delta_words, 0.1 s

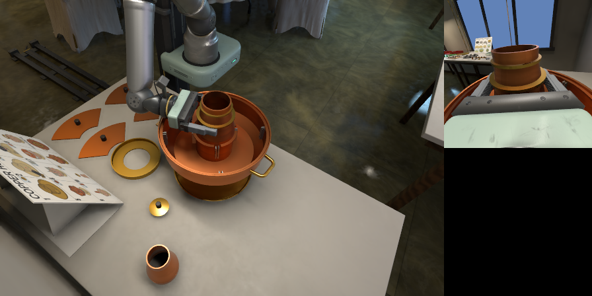R 17 506 492, 97 0 -25, -25 0 -97, 98. Base. Camera 1456, 5 79 61, 100 -6 0

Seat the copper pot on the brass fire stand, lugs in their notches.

R down 9 away 1 tipaway 0 close 10
